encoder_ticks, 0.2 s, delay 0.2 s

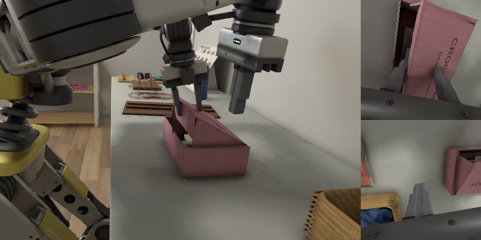R joints 111 67 -90 104 -72 102 27, 401 -303 990, -1 11 -99, -24 96 11, 0. L joints 108 9 -98 105 -88 83 9, 384 -34 910, 23 2 -97, 97 6 23, 47. Torso joints 312. Base. Camera 215 -724 1098, 20 93 -30, 98 -18 8
3307,2806,1022,3235,1233,3209,2354,0,3276,2146,930,3240,1052,2989,2148,47,312,0,0,2048

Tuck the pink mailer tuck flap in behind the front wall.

3307,2806,1022,3235,1233,3210,2354,0,3220,2154,937,3220,1116,2983,2115,85,312,0,0,2048
